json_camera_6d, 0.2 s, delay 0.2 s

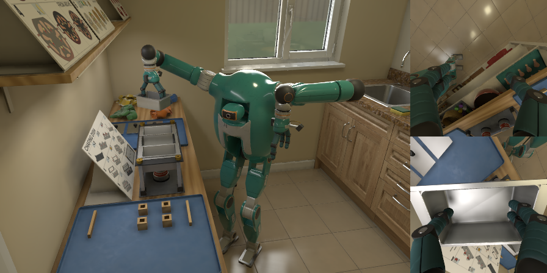R -269 -194 1513, 1 90 43, 88 19 -43, 101, tips 0 -56 148, 12 61 146, -12 62 146. L 300 56 1194, 1 90 43, -57 36 -74, 100, tips 0 59 145, 12 -58 147, -12 -58 147. Base. Camera 775, -1 -90 -43
{"right": {"position": [-0.269, -0.194, 1.513], "rotation": [0.467, -0.386, 0.796, 0.884, 0.192, -0.426], "gripper": 0.101, "thumb": [0.000, -0.056, 0.148], "index": [0.012, 0.061, 0.146], "middle": [-0.012, 0.062, 0.146]}, "left": {"position": [0.300, 0.056, 1.194], "rotation": [0.824, 0.230, -0.517, -0.566, 0.358, -0.743], "gripper": 0.100, "thumb": [0.000, 0.059, 0.145], "index": [0.012, -0.058, 0.147], "middle": [-0.012, -0.058, 0.147]}, "base": [0.000, 0.000, 0.000]}

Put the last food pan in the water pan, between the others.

{"right": {"position": [-0.239, -0.143, 1.437], "rotation": [0.186, -0.425, 0.886, 0.982, 0.064, -0.176], "gripper": 0.126, "thumb": [0.000, -0.070, 0.144], "index": [0.012, 0.073, 0.142], "middle": [-0.012, 0.073, 0.143]}, "left": {"position": [0.300, 0.056, 1.194], "rotation": [0.824, 0.231, -0.517, -0.566, 0.358, -0.743], "gripper": 0.100, "thumb": [0.000, 0.059, 0.145], "index": [0.012, -0.058, 0.146], "middle": [-0.012, -0.058, 0.146]}, "base": [0.000, 0.000, 0.000]}
